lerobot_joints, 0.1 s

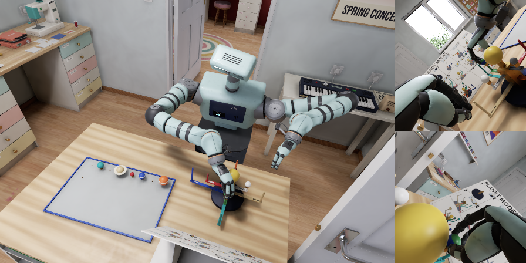R joints 108 36 -69 88 73 -62 66, 624 96 132, 27 19 -94, 74 59 33, 10, tips 13 29 103, 20 55 105, 0 50 105. L joints 65 119 -31 140 89 -45 66, 466 255 172, 33 -11 -94, -89 28 -35, 0, tips 13 -35 104, 20 -42 105, 5 -41 105. Torso joints 134. Base. Camera 1153 86 888, -72 -17 -67, -28 96 7
{"right_j1.pos": 107.8, "right_j2.pos": 36.3, "right_j3.pos": -69.5, "right_j4.pos": 88.3, "right_j5.pos": 73.2, "right_j6.pos": -62.4, "right_j7.pos": 65.6, "right_grip.pos": 13, "right_thumb_x.pos": 12.6, "right_thumb_y.pos": 29.3, "right_thumb_z.pos": 103.0, "right_index_x.pos": 19.7, "right_index_y.pos": 54.7, "right_index_z.pos": 105.4, "right_middle_x.pos": 0.3, "right_middle_y.pos": 49.7, "right_middle_z.pos": 104.6, "left_j1.pos": 65.2, "left_j2.pos": 118.9, "left_j3.pos": -31.4, "left_j4.pos": 140.2, "left_j5.pos": 89.5, "left_j6.pos": -45.3, "left_j7.pos": 65.5, "left_grip.pos": 0, "left_thumb_x.pos": 12.7, "left_thumb_y.pos": -34.8, "left_thumb_z.pos": 104.5, "left_index_x.pos": 19.6, "left_index_y.pos": -41.7, "left_index_z.pos": 105.2, "left_middle_x.pos": 5.3, "left_middle_y.pos": -41.0, "left_middle_z.pos": 105.0, "t1.pos": 133.9, "forward.pos": 0.0, "left.pos": 0.0, "turn_left.pos": 0.0}

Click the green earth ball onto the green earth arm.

{"right_j1.pos": 107.3, "right_j2.pos": 35.7, "right_j3.pos": -69.9, "right_j4.pos": 87.5, "right_j5.pos": 73.0, "right_j6.pos": -62.1, "right_j7.pos": 65.3, "right_grip.pos": 0, "right_thumb_x.pos": 16.6, "right_thumb_y.pos": 55.7, "right_thumb_z.pos": 90.1, "right_index_x.pos": 17.7, "right_index_y.pos": 37.1, "right_index_z.pos": 99.6, "right_middle_x.pos": 4.6, "right_middle_y.pos": 36.3, "right_middle_z.pos": 98.4, "left_j1.pos": 65.3, "left_j2.pos": 119.0, "left_j3.pos": -31.4, "left_j4.pos": 139.9, "left_j5.pos": 89.9, "left_j6.pos": -45.1, "left_j7.pos": 65.0, "left_grip.pos": 0, "left_thumb_x.pos": 12.8, "left_thumb_y.pos": -38.1, "left_thumb_z.pos": 103.5, "left_index_x.pos": 19.0, "left_index_y.pos": -39.7, "left_index_z.pos": 104.4, "left_middle_x.pos": 5.1, "left_middle_y.pos": -39.5, "left_middle_z.pos": 104.2, "t1.pos": 132.9, "forward.pos": 0.0, "left.pos": 0.1, "turn_left.pos": 0.0}
